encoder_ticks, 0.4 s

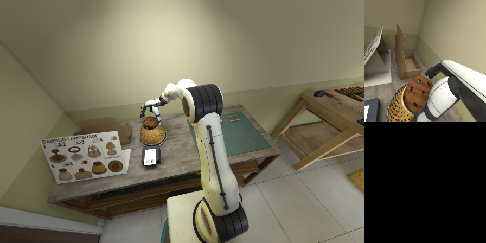R joints -7 35 86 38 55 -83, 696 244 198, -16 23 -96, 68 73 6, 136, tips 21 -15 175, 33 149 177, 9 149 178, -14 57 94, -30 56 85. Torso joints 573. Base. Camera 22 141 822, 69 -14 -71, -19 -98 0
1970,2442,3029,2482,2679,1100,136,21,-15,175,33,149,177,9,149,178,-14,57,94,-30,56,85,573,0,0,2048

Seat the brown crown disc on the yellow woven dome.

1969,2444,3029,2482,2678,1102,136,21,-16,175,33,148,177,9,149,178,-14,57,93,-30,56,84,573,0,0,2048
